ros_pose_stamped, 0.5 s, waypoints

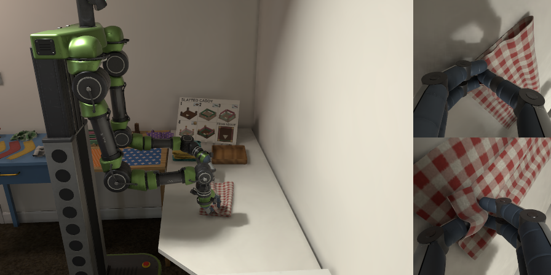R 533 -106 24, 39 55 -74, 43 60 67, 0, tips 0 -4 142, 12 5 144, -12 4 144. L 532 144 28, 38 -39 -84, 59 -60 54, 0, tips 0 3 143, 12 -3 145, -12 -7 146. Base. Camera 427 -1431 914, 5 92 -38, 100 -5 0
right_pose: {position: {x: 0.5334, y: -0.1064, z: 0.0244}, orientation: {x: 0.284, y: 0.889, z: 0.343, w: 0.111}}
right_gripper: {position: 0.0000}
right_thumb: {thumb_x: 0.0000, thumb_y: -0.0035, thumb_z: 0.1415}
right_index: {index_x: 0.0115, index_y: 0.0052, index_z: 0.1443}
right_middle: {middle_x: -0.0115, middle_y: 0.0045, middle_z: 0.1442}
left_pose: {position: {x: 0.5324, y: 0.1439, z: 0.0280}, orientation: {x: 0.887, y: 0.365, z: 0.108, w: 0.263}}
left_gripper: {position: 0.0000}
left_thumb: {thumb_x: 0.0000, thumb_y: 0.0033, thumb_z: 0.1431}
left_index: {index_x: 0.0115, index_y: -0.0028, index_z: 0.1447}
left_middle: {middle_x: -0.0115, middle_y: -0.0067, middle_z: 0.1460}
base: {forward: 0.0000, left: 0.0000, turn_left: 0.000}

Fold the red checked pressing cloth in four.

right_pose: {position: {x: 0.5362, y: -0.1009, z: 0.0344}, orientation: {x: 0.299, y: 0.884, z: 0.340, w: 0.116}}
right_gripper: {position: 0.0193}
right_thumb: {thumb_x: 0.0000, thumb_y: -0.0194, thumb_z: 0.1459}
right_index: {index_x: 0.0115, index_y: 0.0179, index_z: 0.1467}
right_middle: {middle_x: -0.0115, middle_y: 0.0179, middle_z: 0.1465}
left_pose: {position: {x: 0.5359, y: 0.1381, z: 0.0352}, orientation: {x: 0.891, y: 0.367, z: 0.101, w: 0.248}}
left_gripper: {position: 0.0152}
left_thumb: {thumb_x: 0.0000, thumb_y: 0.0158, thumb_z: 0.1454}
left_index: {index_x: 0.0115, index_y: -0.0139, index_z: 0.1465}
left_middle: {middle_x: -0.0115, middle_y: -0.0143, middle_z: 0.1469}
